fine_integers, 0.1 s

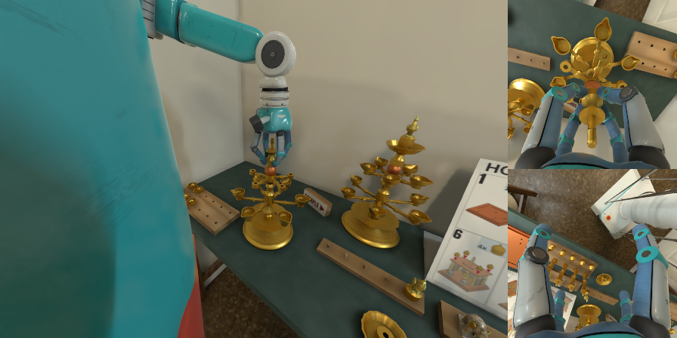R 276 -150 251, 0 0 -100, -8 100 0, 126, tips 0 -73 123, 72 0 123, 0 72 123, -72 0 123. L 350 389 244, 0 0 -100, -98 20 0, 21, tips 0 17 122, 18 0 122, 0 -17 122, -17 0 122. Base. Head 60 28. Camera 121 79 422, 44 76 -47, 87 -50 0
27565,-15001,25136,-1329,31349,-32,12610,0,-7255,12322,7237,0,12328,0,7237,12328,-7237,0,12328,34957,38890,24418,19857,-24312,23,2107,0,1730,12209,1761,0,12229,0,-1717,12209,-1683,0,12249,0,0,0,10482,4922

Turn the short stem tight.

27598,-15021,25125,-1328,31339,-30,12610,0,-7253,12323,7235,0,12329,0,7235,12329,-7235,0,12329,34980,38813,24492,13291,-28517,-40,648,0,507,11587,-91,0,11236,0,74,11300,203,0,11186,-10,1,2,10477,4926
